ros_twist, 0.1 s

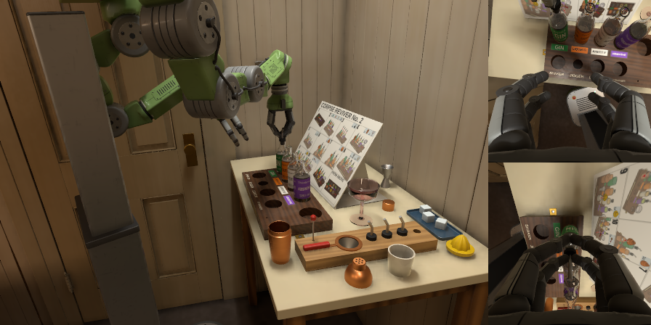R 541 124 189, 0 0 -100, 93 -38 0, 0, tips 18 -5 146, 18 8 146, -18 10 146, -18 -8 146. L 358 126 216, 40 -13 -91, -31 -95 0, 64, tips 18 40 146, 18 -40 146, -18 -39 146, -18 40 146. Base. Camera -155 -800 529, 46 81 -36, 85 -52 -7

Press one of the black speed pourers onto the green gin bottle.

right_twist: {linear: {x: 0.002, y: 0.000, z: 0.017}, angular: {x: 0.00, y: 0.02, z: -0.04}}
right_gripper: {position: 0.014}
right_thumb: {thumb_x: 0.000, thumb_y: -0.067, thumb_z: 0.000}
right_index: {index_x: 0.000, index_y: 0.061, index_z: 0.003}
right_middle: {middle_x: 0.000, middle_y: 0.065, middle_z: 0.003}
right_ring: {ring_x: 0.000, ring_y: -0.072, ring_z: 0.003}
left_twist: {linear: {x: 0.005, y: 0.000, z: -0.002}, angular: {x: 0.00, y: 0.00, z: 0.00}}
left_gripper: {position: 0.064}
left_thumb: {thumb_x: 0.000, thumb_y: 0.000, thumb_z: 0.000}
left_index: {index_x: 0.000, index_y: 0.000, index_z: 0.000}
left_middle: {middle_x: 0.000, middle_y: 0.000, middle_z: 0.000}
left_ring: {ring_x: 0.000, ring_y: 0.000, ring_z: 0.000}
cmd_vel: {linear: {x: 0.000, y: 0.000}, angular: {z: 0.00}}
